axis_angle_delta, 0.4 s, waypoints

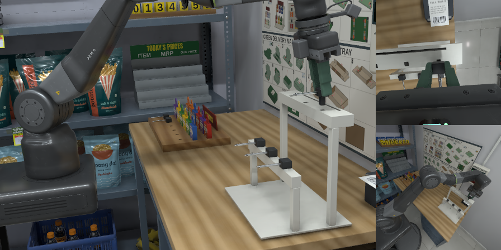R 668 -365 302, 18 0 -98, 0 -100 0, 23. Base. Camera 200 -1248 504, 19 95 -27, 98 -21 -6

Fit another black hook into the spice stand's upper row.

position: 0.1 0.0 -1.4; rotation: -0.99 -0.08 0.13 0.1; gripper: 0.0
